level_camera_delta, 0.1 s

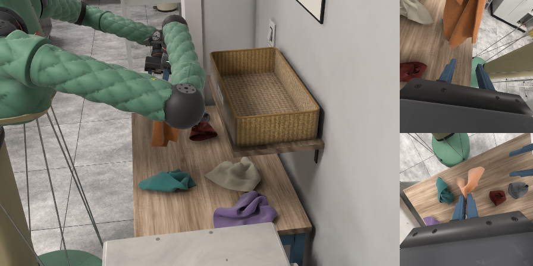R -151 759 1613, -23 97 1, 3 0 100, 6. L -201 855 1771, -10 66 -75, -98 -20 -5, 47. Base. Camera 1871, -2 52 86, 100 3 0

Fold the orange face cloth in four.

R504499502500489499501 L505489477497505511501 B500500500
